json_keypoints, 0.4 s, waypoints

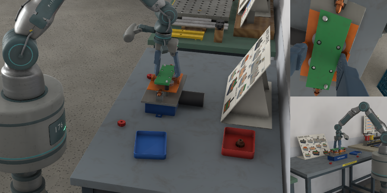R 485 272 133, -8 0 -100, -100 -4 8, 68. Base. Camera 867 -1450 941, -22 86 -46, 97 25 2
{"arm": {"points": [494.2, 271.7, 252.7, 528.4, 273.3, 129.6, 440.9, 270.2, 136.6]}, "base": [0.0, 0.0, 0.000]}

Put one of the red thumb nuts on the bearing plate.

{"arm": {"points": [485.6, 284.2, 273.6, 519.9, 288.7, 150.6, 432.8, 279.8, 157.4]}, "base": [0.0, -0.2, 0.000]}
